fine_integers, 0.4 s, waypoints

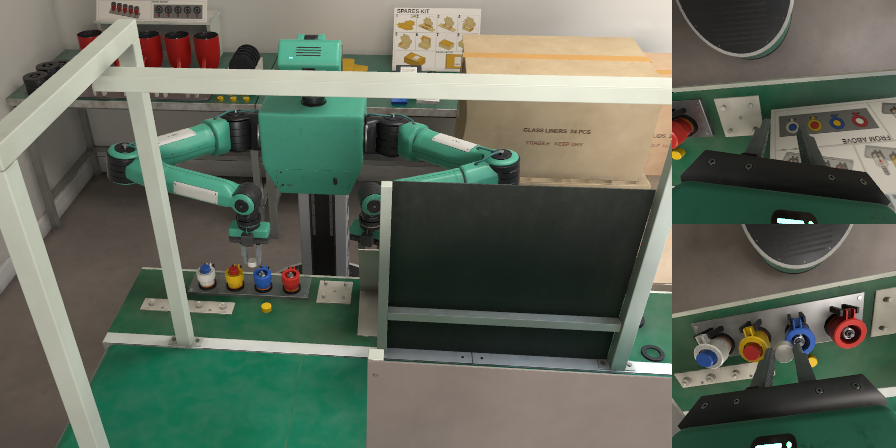R 462 -140 111, 1 -1 -100, 0 100 -1, 27. L 441 203 113, 0 0 -100, 25 97 0, 40. Base. Camera 1988 274 1293, -82 -9 -56, -10 100 -2
46236,-13968,11070,-51,31355,-205,2730,44126,20325,11296,3986,31147,21,3980,0,0,0

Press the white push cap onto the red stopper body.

46700,-4374,10992,-53,31338,-80,0,44127,20392,11300,3986,31136,6,3980,6,5,4
